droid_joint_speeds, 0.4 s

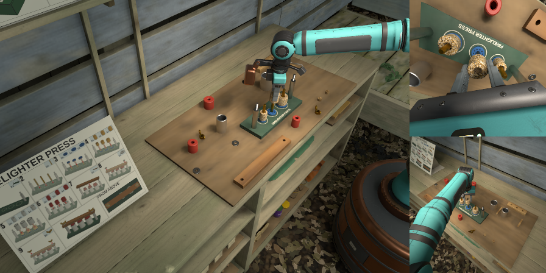R joints -10 9 95 0 76 -11, 733 115 125, 0 0 -100, -35 94 0, 36. Camera 513 1213 960, 31 -64 -70, -90 -44 0

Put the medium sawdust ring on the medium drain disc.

[0.00, 0.04, 0.15, 0.00, -0.19, 0.00, 0.76]
